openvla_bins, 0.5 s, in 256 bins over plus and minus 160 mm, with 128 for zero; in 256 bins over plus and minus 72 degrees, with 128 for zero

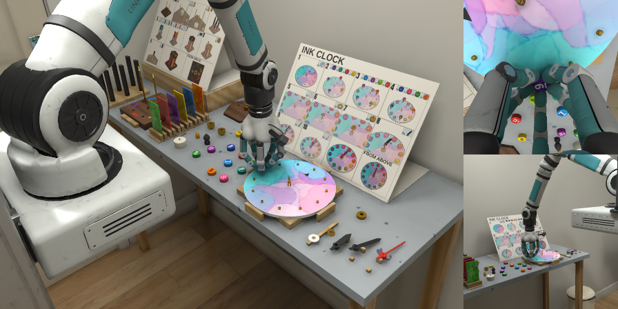R 81 21 1171, 8 83 56, -90 -18 40, 18, tips 0 -17 145, 16 -5 145, 10 14 145, -10 14 145, -17 -5 145. Base. Camera 721, -7 -83 -55

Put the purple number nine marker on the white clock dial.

130 136 132 128 127 129 5 128 128 128 128 127 129 128 128 128 128 128 128 128 129 128 128 128 128
